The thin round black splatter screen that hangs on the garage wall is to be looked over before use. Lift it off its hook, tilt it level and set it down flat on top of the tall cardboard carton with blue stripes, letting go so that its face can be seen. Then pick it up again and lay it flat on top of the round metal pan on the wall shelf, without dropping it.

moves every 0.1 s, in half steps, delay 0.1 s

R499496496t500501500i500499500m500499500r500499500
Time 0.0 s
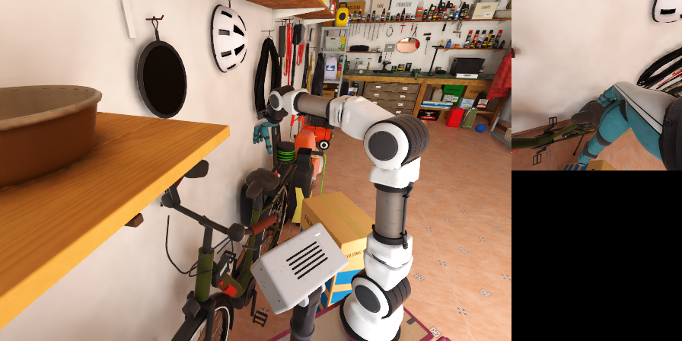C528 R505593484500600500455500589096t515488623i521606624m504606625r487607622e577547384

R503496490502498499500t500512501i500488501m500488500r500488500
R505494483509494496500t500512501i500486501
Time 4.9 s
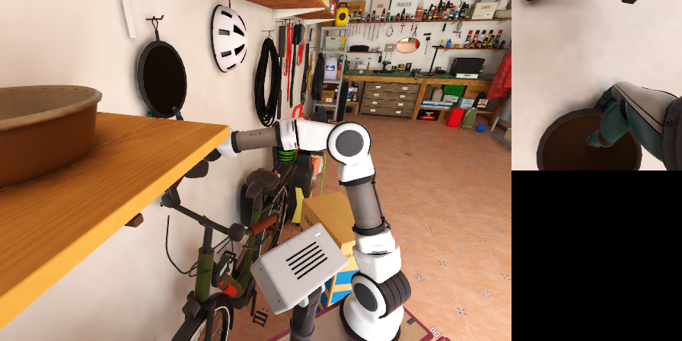C528 R424552461470451582406532485044t515517624i521576625m504577625r488577622e558556404

R508482517
R504488507
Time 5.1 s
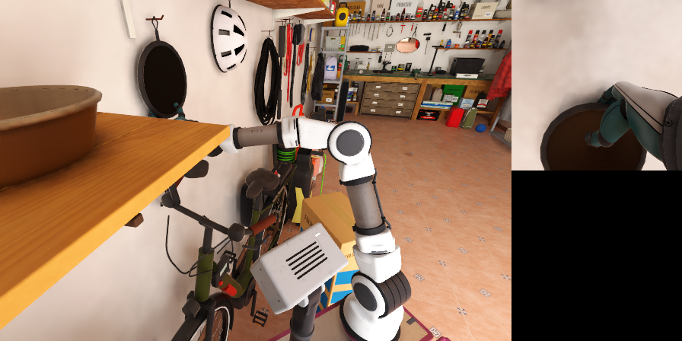C528 R425550464470451582406532485044t515517624i521576625m504577625r488577622e559556405

R502492501
hold
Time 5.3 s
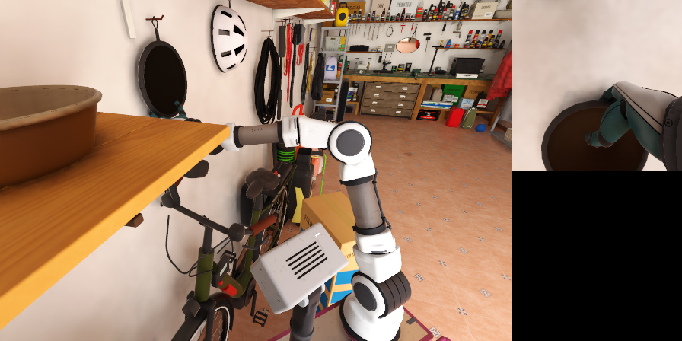C528 R425549465470451582406532485044t515517624i521576625m504577625r488577622e559556405

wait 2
R501498496502502501500t500505500i500495500m500495500r500495500
R502498494502506501500
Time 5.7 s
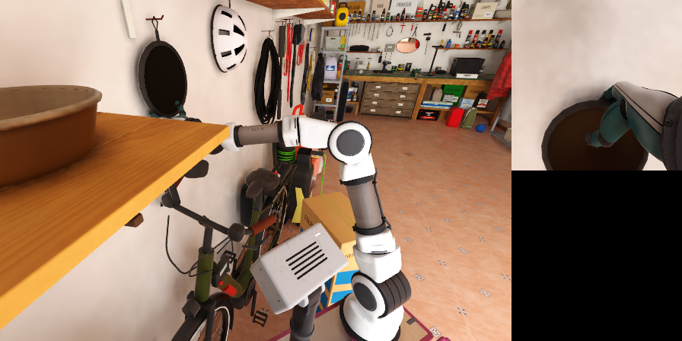C528 R425549465470451582406532485044t515517624i521576625m504577625r488577622e559556405

R502500492501510502500t500505500m500495500r500495500
R504500493503512503500t500504500i500495500m500495500r500495500
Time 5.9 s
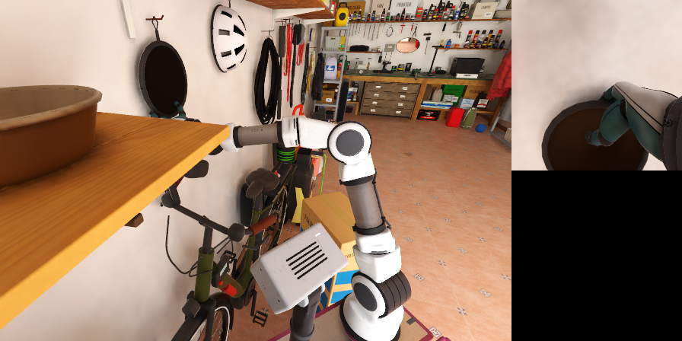C528 R425549465472450582406532487037t515521624i521573625m504573625r488573622e558556405

R504502493503516503500t500504500m500495500r500495500
R503500490503518503500t500504500i500495500m500495500r500494500
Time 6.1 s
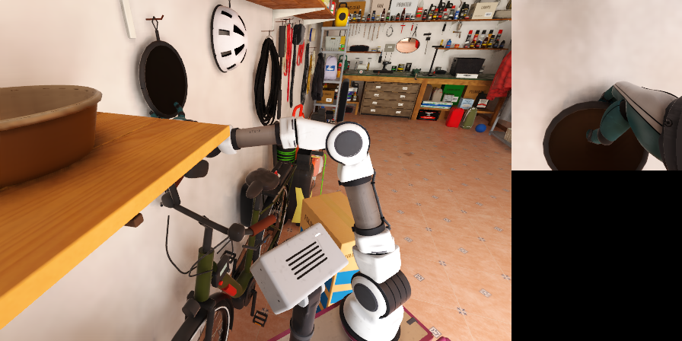C528 R426549464476449583405531491033t515523624i521571625m504570625r488571622e557556404

R503500488503520505500t500504500i500495500m500495500r500494500
R504500491505522505500t499504500i500495500m500495500r500494500
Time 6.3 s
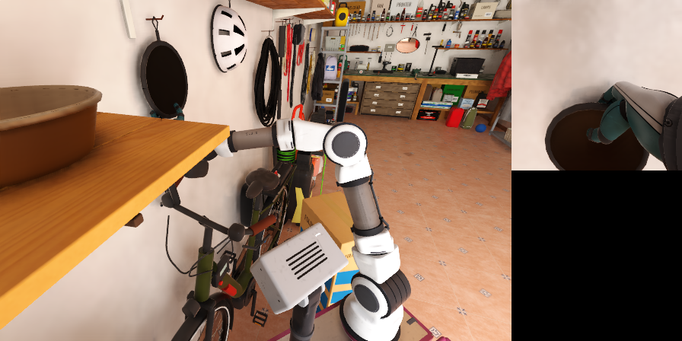C528 R426550463482448584405530498027t516525624i521568625m504567625r488567622e555557404

R503500490505522505500t499504500i500495500m500495500r500494500
R503500490505522505500t500504500i500495500m500495500r500494500
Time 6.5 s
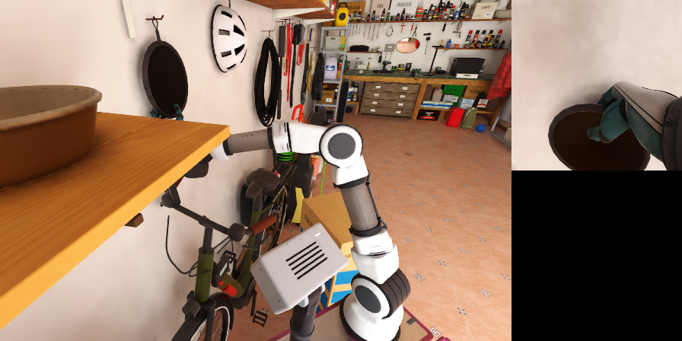C528 R427550463490446584404528506022t515527624i521564625m504564625r488563622e552558404

R504500491505522505500t500504500i500495500m500495500r500494500
R502500492503520505500t500505500i500495500m500495500r500494500
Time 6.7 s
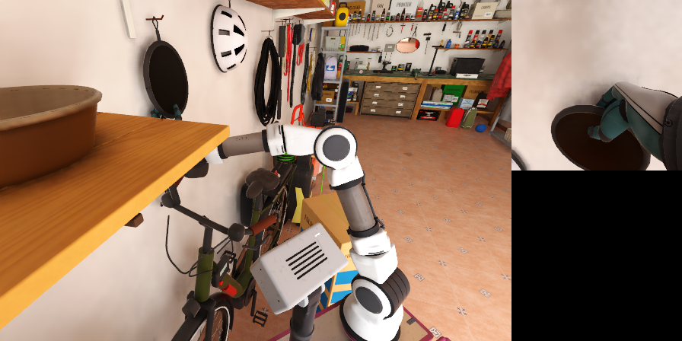C528 R427550462498445583404526514016t515530624i521561625m504561626r488559622e548559404

R502500492503516503500t500505500i500495500m500495500r500494500
R503500495503512503500t500505500i500494500m500494500
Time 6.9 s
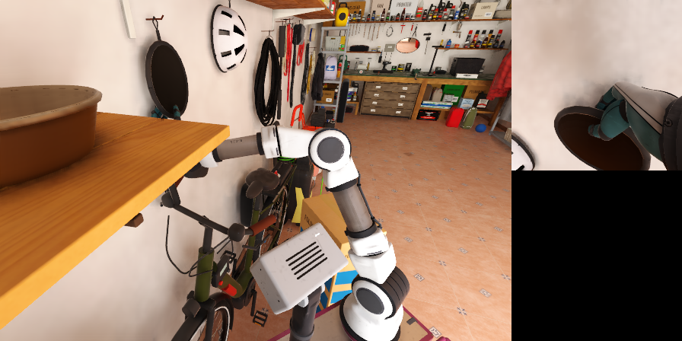C528 R428550461505444583405524522011t515532624i521559626m504558626r488556622e545560404

R503498495501508502500t500505500m500494500
R501496496t501510496i500494497m500498498r500498500
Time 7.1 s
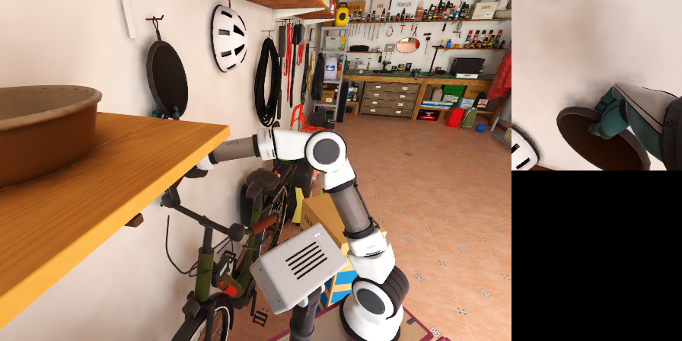C528 R428551461509443582406523527006t515534625i521557626m504554626r488552622e543561404

R501490498t502522491i499489494m500496496
R502484499t504530486i499484492m501494495
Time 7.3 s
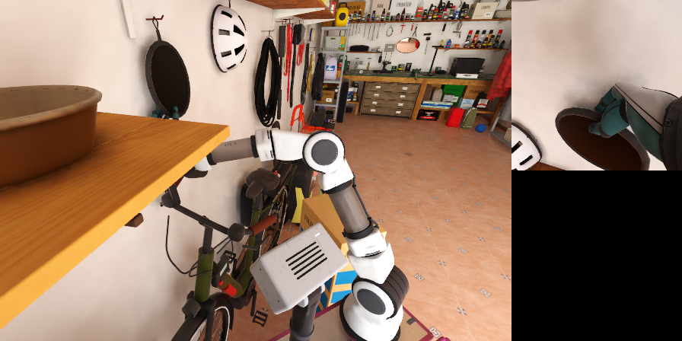C528 R428551461511443582407523528004t515535625i521555626m504553626r487551622e542562404

R505480497t503527488r501495498
R507482496501502502500i498483493m501492497r501493497
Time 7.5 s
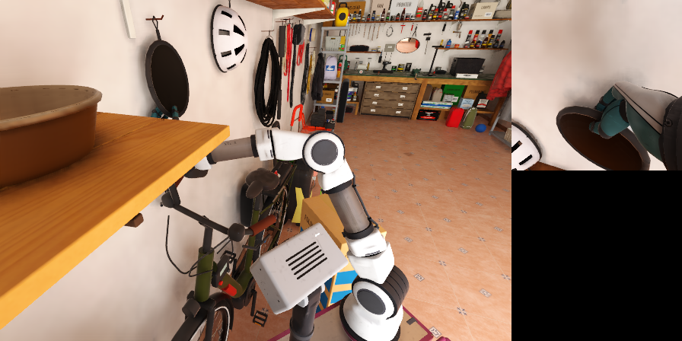C528 R428550461511443582407523528003t516537624i522556625m504554625r487552623e542562403

R512486495503506505500
R519490492505508505500t502527488r501494497
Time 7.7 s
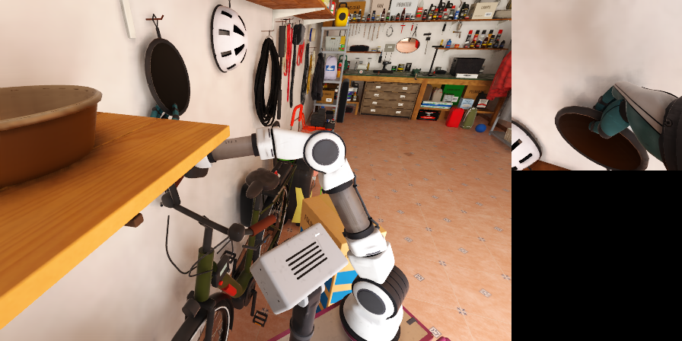C528 R429548461511443581407522528002t516537624i523555625m505554625r487551622e542561403

R528490489504510507500r501497498
R537490485502510507500
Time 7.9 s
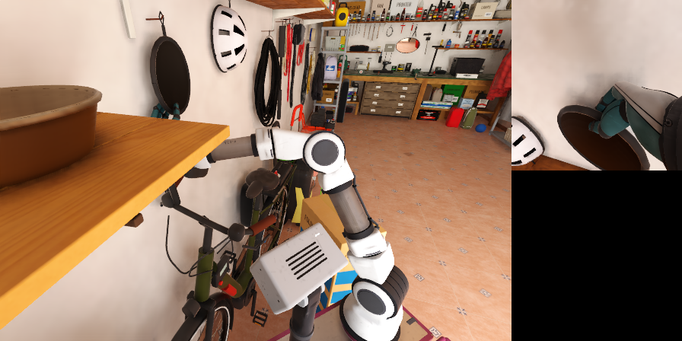C528 R430547460515442580407520531002t517537624i520555625m505553625r487549622e542561403

R541490484503508505500
R548490484503506505500
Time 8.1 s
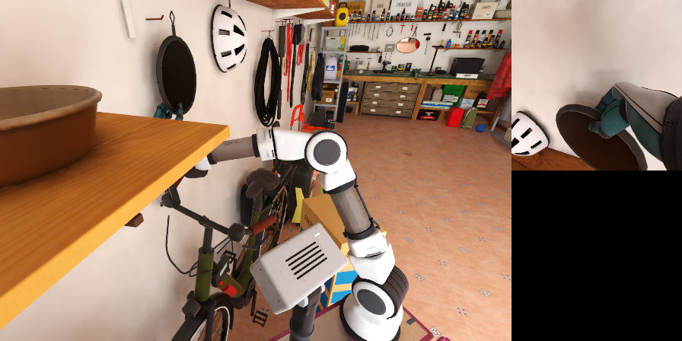C528 R434547459519442579408517535002t517537624i520556625m505553625r488549621e544560401

R546490483t500526488i500482492
R539488483
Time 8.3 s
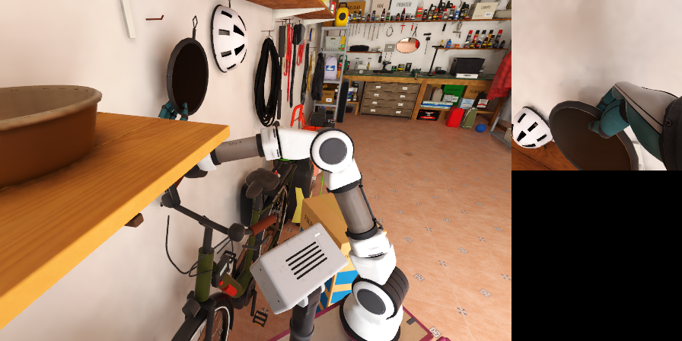C528 R439546457522442578408515537002t518538624i520556626m505553625r488549621e547558399

R530490487
R521492491t497527488r501496498
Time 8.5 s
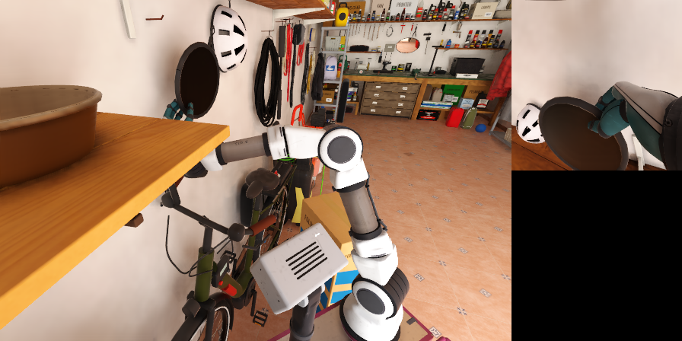C528 R444545456522442578408515537002t519537624i525555626m505553625r488550622e551556397

R512494495
hold
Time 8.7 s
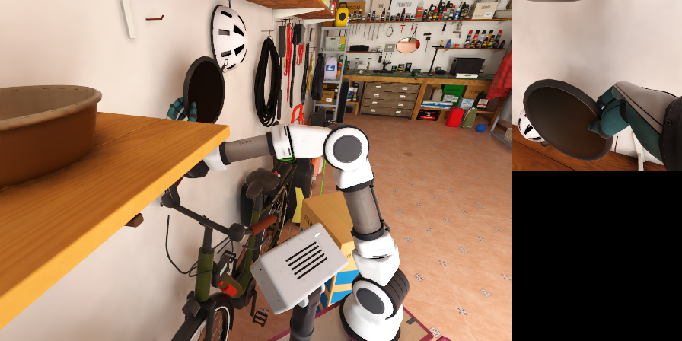C528 R446545455522442578408515537002t518537624i526555625m505553625r488551622e553555395

hold
Ri494486493m500490494
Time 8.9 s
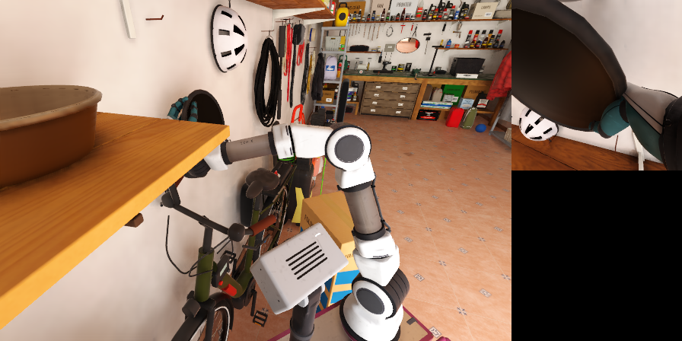C528 R446545455523442578408515537003t516537624i526553625m505555626r489547620e553554395

hold
hold
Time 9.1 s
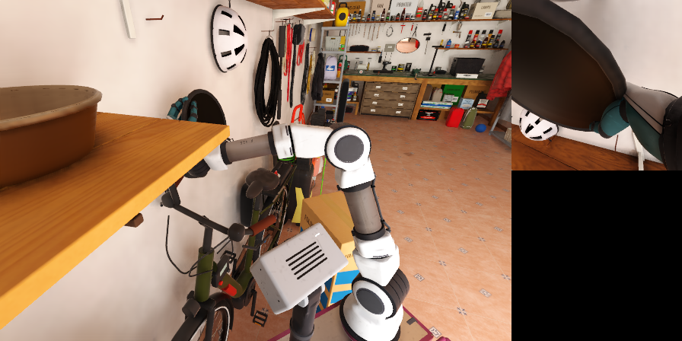C528 R446544455523442578408515537002t515537624i525553625m505555626r489546620e553554395

hold
Rt503527487
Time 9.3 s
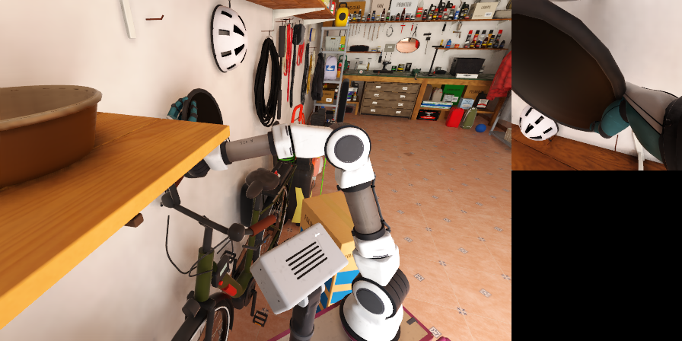C528 R446544455523442578408515537002t514537624i522554625m505554625r489546620e553554395

hold
R504496499
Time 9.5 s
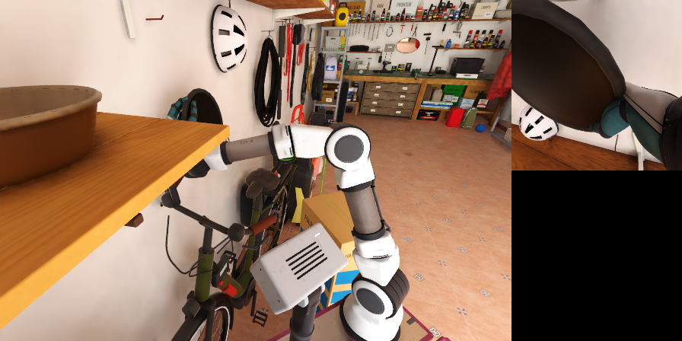C528 R446544455523442578408515538002t514537624i522554625m505555625r489546620e553554395

R514498502501500496500e514496502
R528500505501500490500
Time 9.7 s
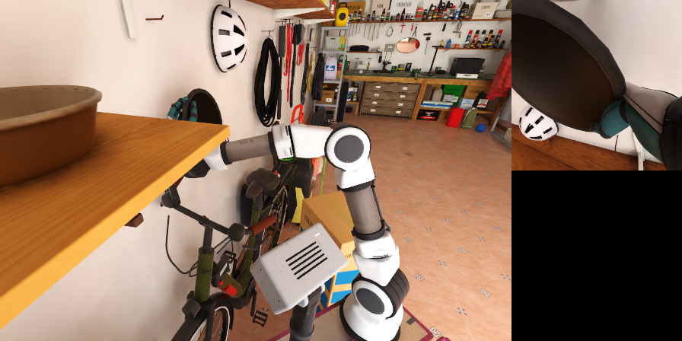C528 R447544455523442578408515537002t514537624i522554625m505555625r489546620e553554395

R544504512498500483500
R560506516497498481500
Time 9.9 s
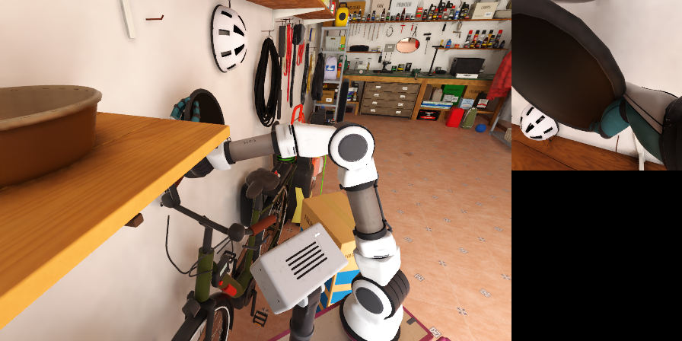C528 R449545456521441578409518538002t515537624i522554625m505554625r489546620e556553394

R576514524496496474500t504527488
R590524528494498467500
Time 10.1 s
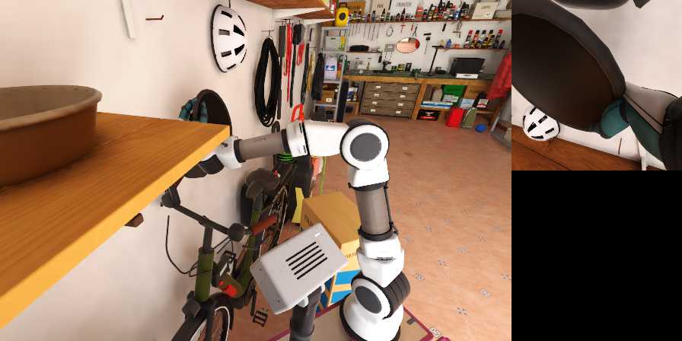C528 R455546458516440579410525537002t515537624i522554625m505554625r489546620e563550390

R604536529491500463500
R612546531490500460500
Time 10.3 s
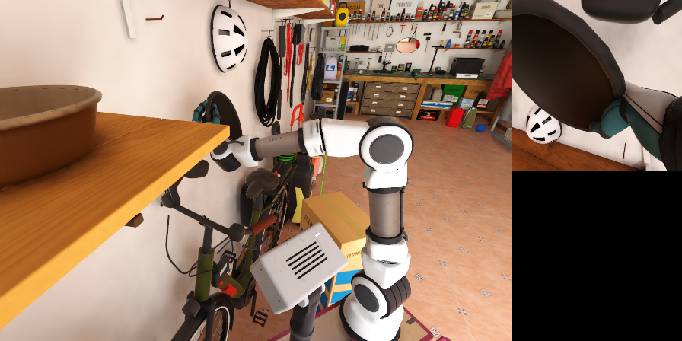C528 R464549461508440580414536535002t515537624i522555625m505554625r489546620e572547381

R609554533490500460500
R607562532488502460500
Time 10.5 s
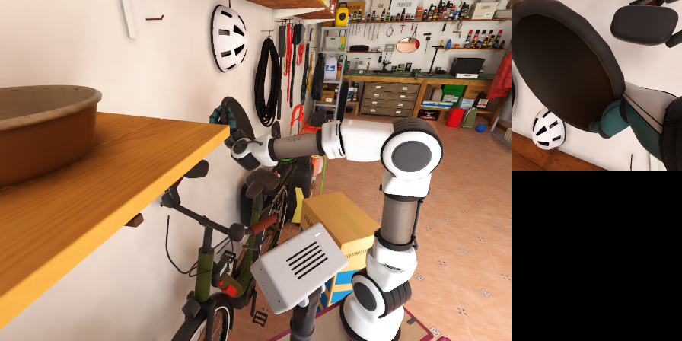C528 R476554465499443582420550534002t516537624i522555625m505553625r489546620e580546370

R604568529487504462500i498483493m499493497
R599568526487504463500
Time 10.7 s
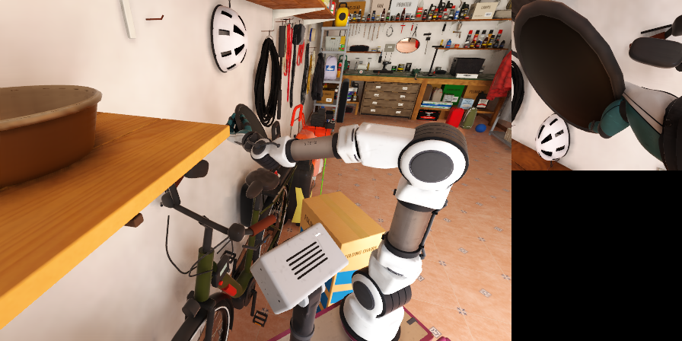C528 R487562469491447584429563532002t517537624i521556625m505553624r489546620e585546361

R596574527487508463500
R590576528486510467500
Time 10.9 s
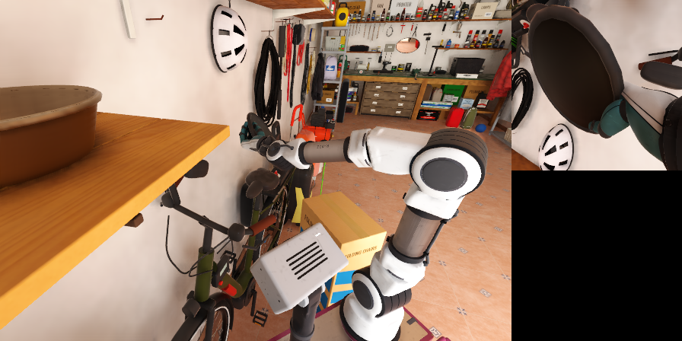C528 R498570472485453587439573529002t517538624i519557626m504552624r489546620e588547355

R585580531485514471500t499526488i501479491m501497498
R583582532486516474500e478500496
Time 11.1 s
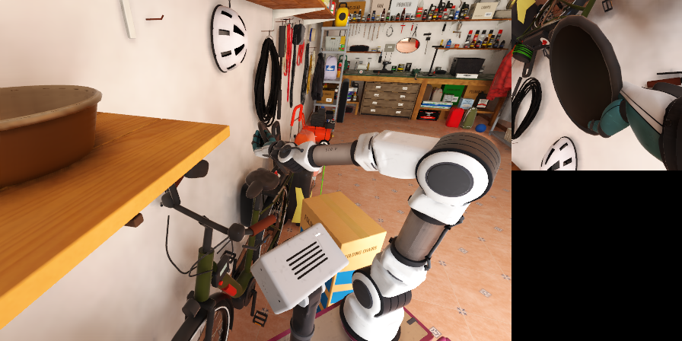C528 R508579475482459589449582527001t519538624i518558626m504550624r489546620e588547352

R577582537485520478500t496526488
R574584540486522482500
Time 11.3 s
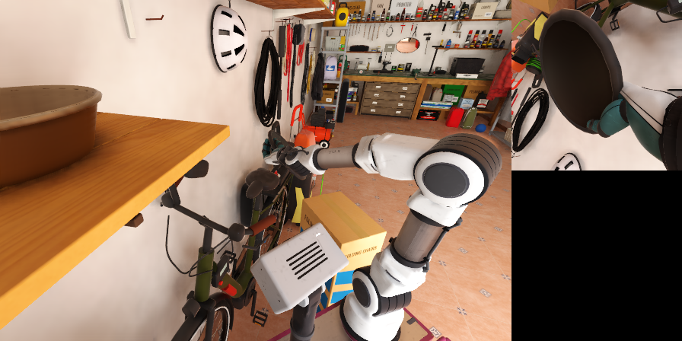C528 R517589479484466592459588525001t521538624i526557626m504551624r489546620e587547351

R570586547487526486500
R568586555488530491500
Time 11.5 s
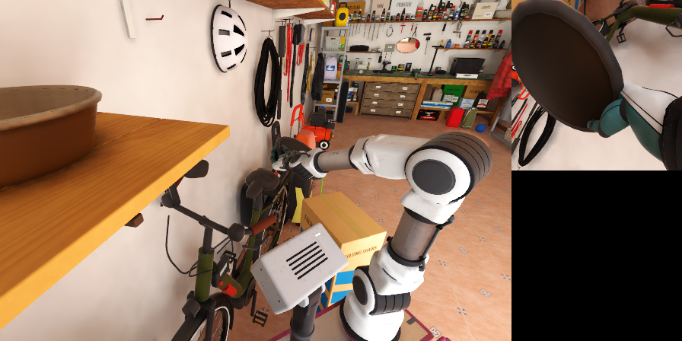C528 R525598484489472595467592523002t520538624i528556626m504553624r489546620e584547355

R563582560490530497500
R560580563493530502500
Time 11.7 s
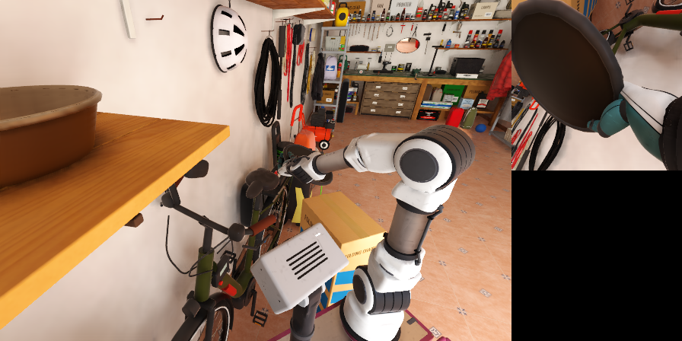C528 R533608490499476597473594522002t520537624i528556626m504553624r489546620e582546364

R561578566495526505500t494526488m500494498
R564576562495522505500
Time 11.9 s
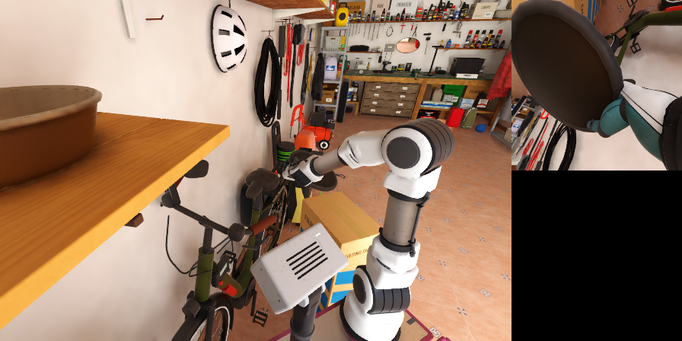C528 R541618498510479597475594523002t520537624i528556626m504553624r489546620e581546376

R566568548493516502500
R566562534492508498500
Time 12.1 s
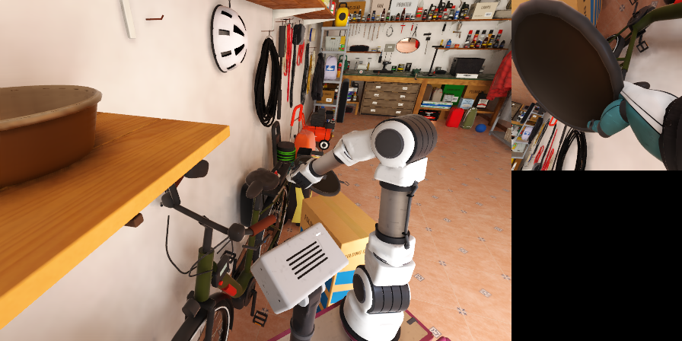C528 R548627505518481597474594523002t520537624i528555626m504553625r489546620e581547387

R561550518493502496500i492480490
R550538507493498496500
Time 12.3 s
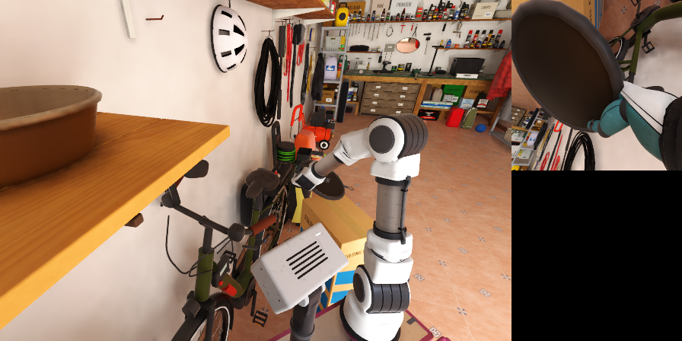C528 R555634509522484596475595521002t520537624i528555626m504553625r489546620e582549394

R537524499493498494500
R526516496493498494500
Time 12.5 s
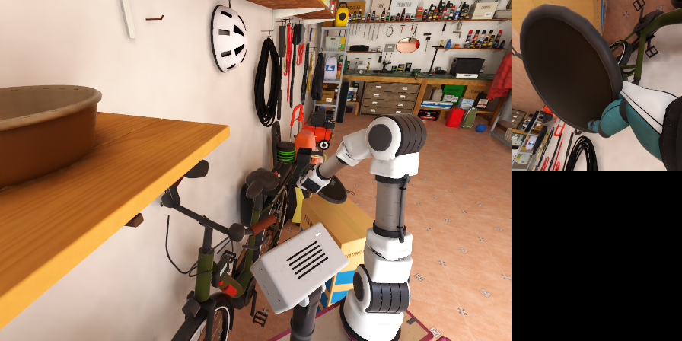C528 R561639510521486597476595519002t519538624i522557626m504552625r489546620e583549397

R512506495
hold
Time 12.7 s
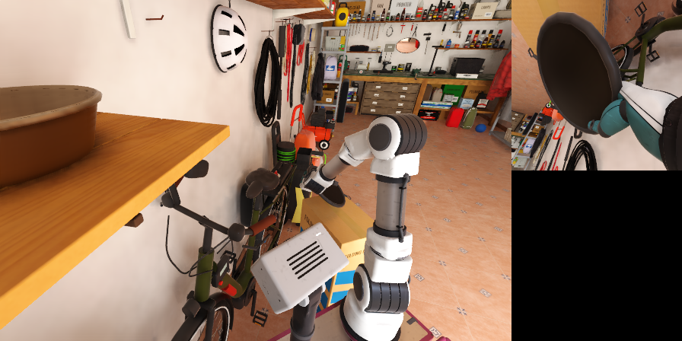C528 R564641510520488597478596516001t519538624i521557626m504551624r489546620e584549397

Rt494526488m500497498
hold
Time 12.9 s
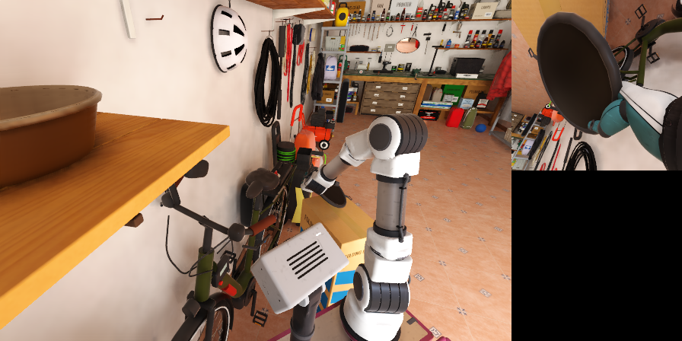C528 R565641510520489597478596516001t519538624i521557626m504551624r489546620e584549397

hold
hold
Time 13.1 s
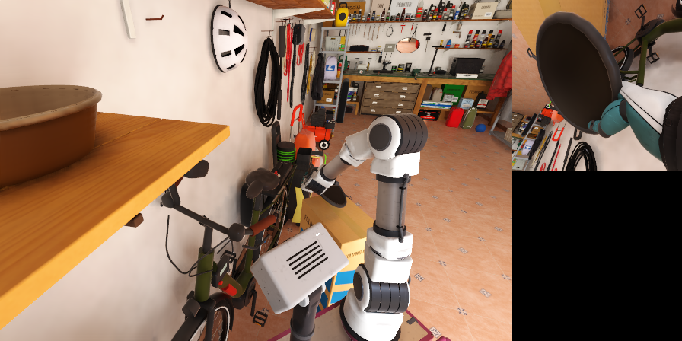C528 R565641510520489597478596516002t518538624i521557626m504552624r489546620e584549397

R499496498
R497496497
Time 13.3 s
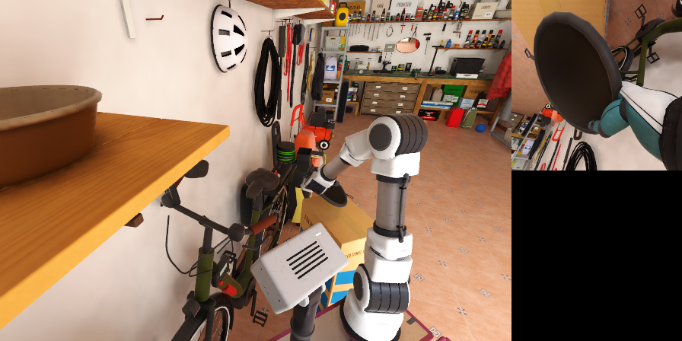C528 R565641510520489597478596516002t518538624i521557626m504552624r489546620e584549397

Rt493525488m501496498
R499496498
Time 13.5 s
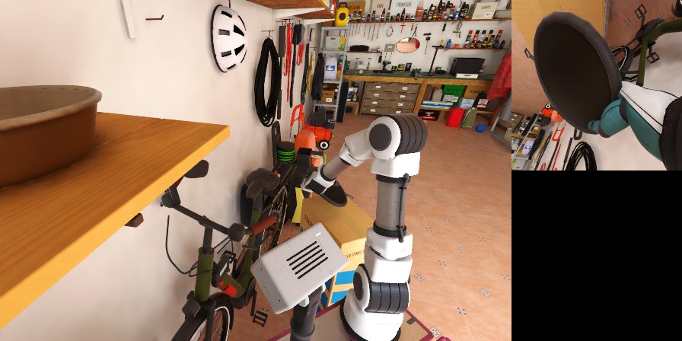C528 R564641510520489597478596516002t518538624i521557626m504552624r489546620e584549397

hold
hold
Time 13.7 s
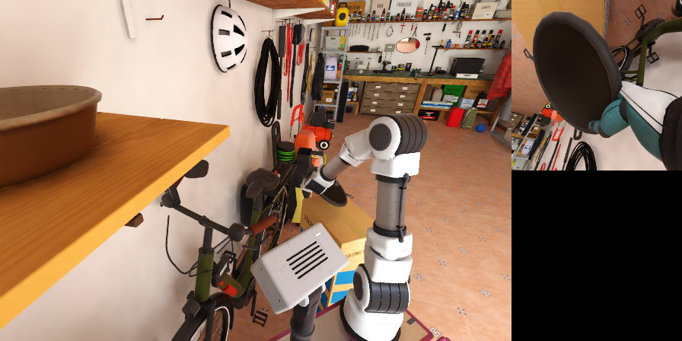C528 R564641510520489597478596516002t517538624i521557626m504552624r489546620e584549397

R497502497498500493500
R495512497496500484500
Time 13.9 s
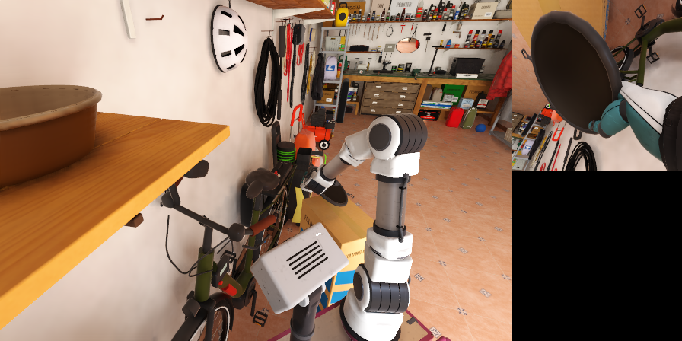C528 R564641510520489597478596516002t517538624i521557626m505552624r489546620e584549397

R490528497494498476500
R488544497492498469500
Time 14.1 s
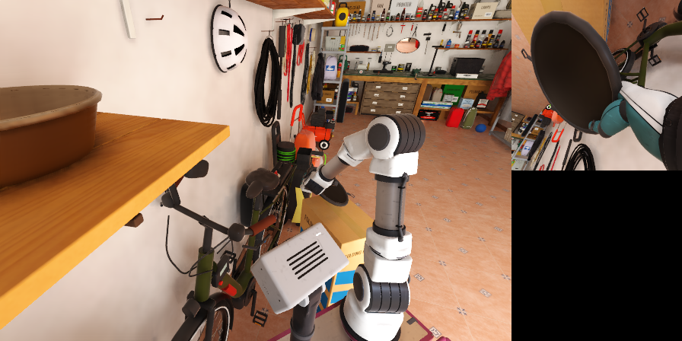C528 R564643510519489598483597514002t517538624i521557626m505552624r489546620e583550399

R486564496489500464500
R485574496491500464500t493525488m500496499
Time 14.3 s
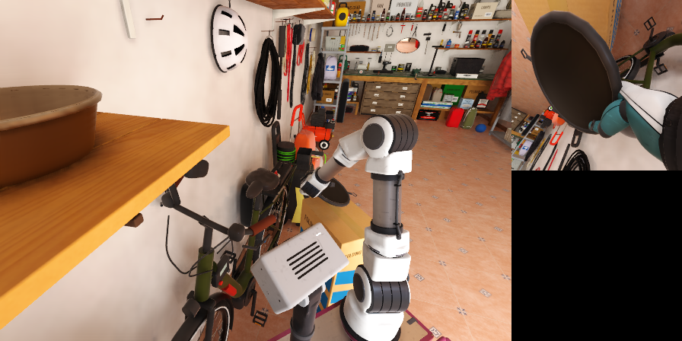C528 R562648510517490598494599511002t517538624i521557626m505552624r489546620e582552404

R486582496490498466500
R488586497491498471500e472550592
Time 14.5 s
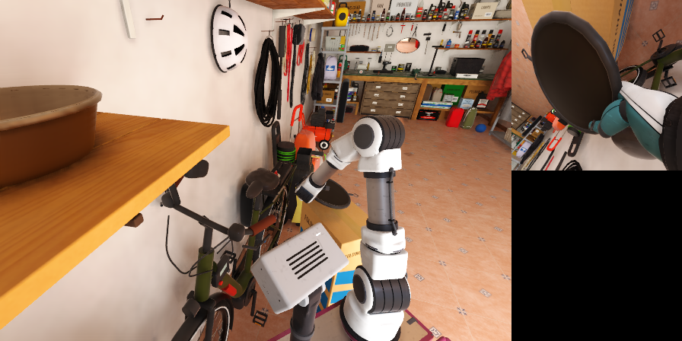C528 R561656510516492598507600507002t517538624i521557626m504552625r489546620e579555413

R490578497493500478500e476552583
R493572496496500484500
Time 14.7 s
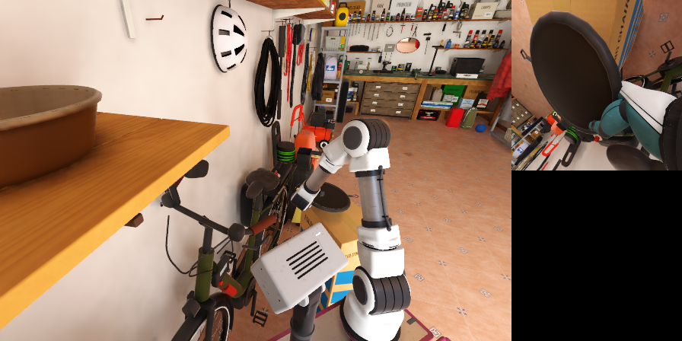C528 R560666510514494599518598504002t517538624i521557626m504553625r489546620e576561422

R495560497498500491500
R497550497499500496500
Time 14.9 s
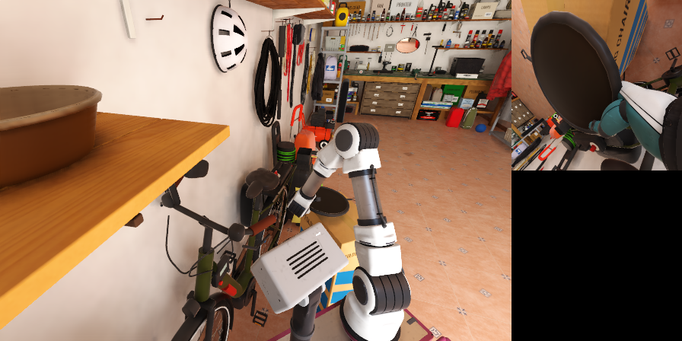C528 R559675510514495599524597502002t517538624i521557626m504553625r489546620e573566430

R499542498499500498500t492525488m500496498
R501532496
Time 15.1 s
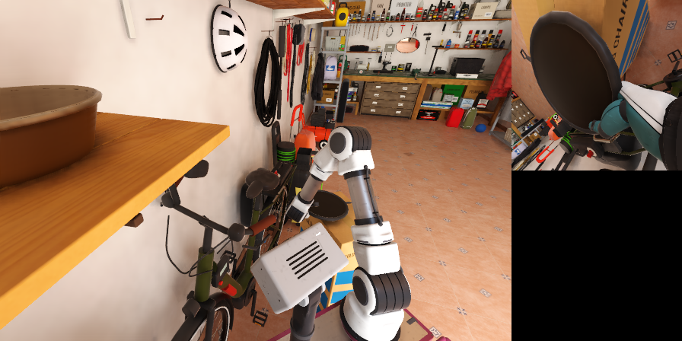C528 R558681510514495599525597502002t516538624i521557626m504553625r489546620e571570436

R499524496
R499518498
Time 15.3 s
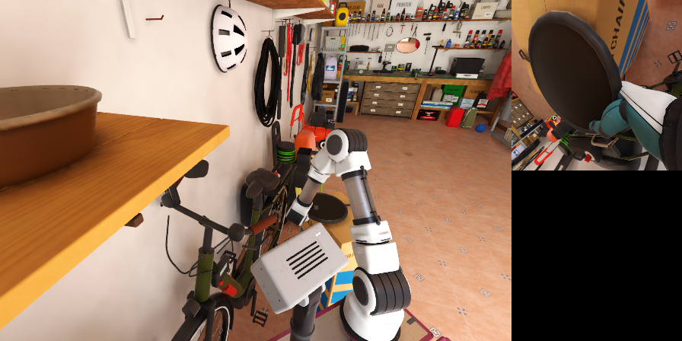C528 R559685510514495599525597501002t516538624i521557626m504553625r489546620e570573439

R501510498m501495497
R501504498
